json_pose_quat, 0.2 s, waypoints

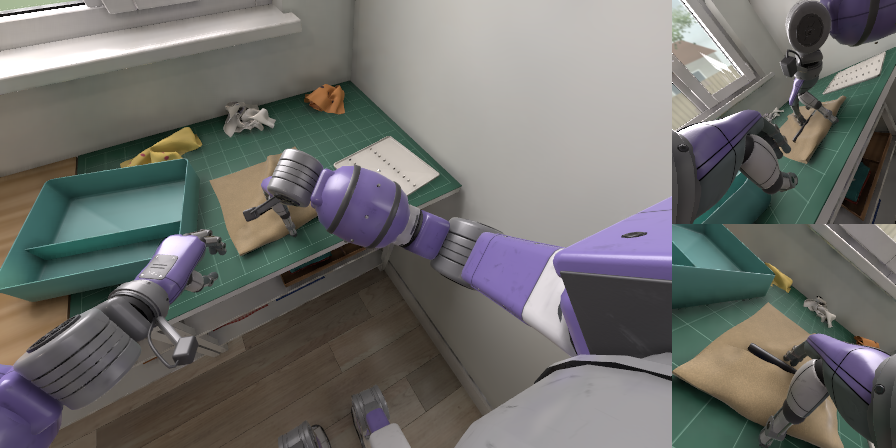R 522 -52 16, -2 0 -100, 99 13 -2, 96, tips 15 -12 123, 24 106 124, 6 106 125, -10 40 66. L 422 96 71, 33 -17 -93, -82 44 -37, 30, tips 15 -24 125, 23 -70 125, 6 -69 125, -10 -40 66. Base. Head -23 56. Camera 152 -28 498, 51 -22 -83, -40 -92 0
{"right": {"position": [0.522, -0.052, 0.016], "rotation": [0.008, -0.661, -0.750, 0.006], "gripper": 0.096, "thumb": [0.015, -0.012, 0.123], "index": [0.024, 0.106, 0.124], "middle": [0.006, 0.106, 0.125], "ring": [-0.010, 0.040, 0.066]}, "left": {"position": [0.422, 0.096, 0.071], "rotation": [0.098, -0.506, 0.842, -0.160], "gripper": 0.030, "thumb": [0.015, -0.024, 0.125], "index": [0.023, -0.070, 0.125], "middle": [0.006, -0.069, 0.125], "ring": [-0.010, -0.040, 0.066]}, "base": [0.000, 0.000, 0.000], "head": [-0.409, 0.983]}

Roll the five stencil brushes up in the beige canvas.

{"right": {"thumb": [0.015, -0.007, 0.124], "index": [0.023, 0.103, 0.125], "middle": [0.006, 0.104, 0.125], "ring": [-0.010, 0.040, 0.065]}, "left": {"position": [0.422, 0.097, 0.071], "thumb": [0.015, -0.024, 0.124], "index": [0.024, -0.069, 0.126], "middle": [0.006, -0.070, 0.125]}}
